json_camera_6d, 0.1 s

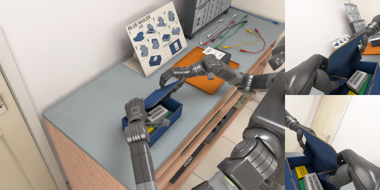R 111 -27 1167, -54 76 37, -84 -45 -31, 29, tips 16 25 125, 21 70 126, 4 68 125, -12 69 122, -27 71 109. L 2 65 1071, 15 18 97, 24 95 -22, 29, tips 16 -24 124, 21 -70 126, 3 -68 126, -13 -69 122, -27 -71 109. Base. Camera 952, 0 -72 -69
{"right": {"position": [0.111, -0.027, 1.167], "rotation": [0.067, 0.475, -0.877, -0.840, -0.448, -0.306], "gripper": 0.029, "thumb": [0.016, 0.025, 0.125], "index": [0.021, 0.070, 0.126], "middle": [0.004, 0.068, 0.125], "ring": [-0.012, 0.069, 0.122], "little": [-0.027, 0.071, 0.109]}, "left": {"position": [0.002, 0.065, 1.071], "rotation": [0.959, -0.265, -0.103, 0.238, 0.947, -0.215], "gripper": 0.029, "thumb": [0.016, -0.024, 0.124], "index": [0.021, -0.070, 0.126], "middle": [0.003, -0.068, 0.126], "ring": [-0.013, -0.069, 0.122], "little": [-0.027, -0.071, 0.109]}, "base": [0.000, 0.000, 0.000]}

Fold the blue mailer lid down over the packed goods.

{"right": {"position": [0.111, -0.027, 1.168], "rotation": [0.066, 0.474, -0.878, -0.841, -0.447, -0.304], "gripper": 0.014, "thumb": [0.015, 0.028, 0.124], "index": [0.020, 0.064, 0.124], "middle": [0.004, 0.069, 0.125], "ring": [-0.012, 0.068, 0.122], "little": [-0.028, 0.071, 0.109]}, "left": {"position": [0.001, 0.065, 1.071], "rotation": [0.958, -0.266, -0.104, 0.239, 0.946, -0.218], "gripper": 0.014, "thumb": [0.015, -0.027, 0.124], "index": [0.021, -0.064, 0.125], "middle": [0.003, -0.068, 0.126], "ring": [-0.013, -0.069, 0.122], "little": [-0.027, -0.071, 0.109]}, "base": [0.000, 0.000, 0.000]}
